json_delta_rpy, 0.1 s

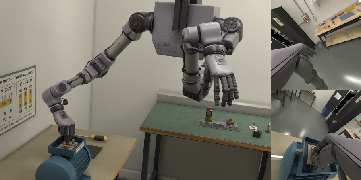R 355 -432 215, 0 0 -100, 25 97 0, 0, tips 16 39 124, 21 56 125, 5 54 125, -11 40 61, -27 38 55. L 565 263 600, 0 0 -100, -80 -61 0, 96, tips 15 12 123, 26 -105 124, 5 -106 125, -16 -106 122, -40 -102 103. Base. Camera 1638 436 883, -89 -37 -26, -40 91 7

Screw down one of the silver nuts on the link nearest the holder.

{"right": {"position": {"x": -0.6, "y": 0.6, "z": -0.1}, "rotation": {"roll": -0.1, "pitch": 0.1, "yaw": -9.7}, "thumb": {"thumb_x": -0.3, "thumb_y": 1.2, "thumb_z": -0.4}, "little": {"little_x": 0.0, "little_y": 0.5, "little_z": -1.0}}}
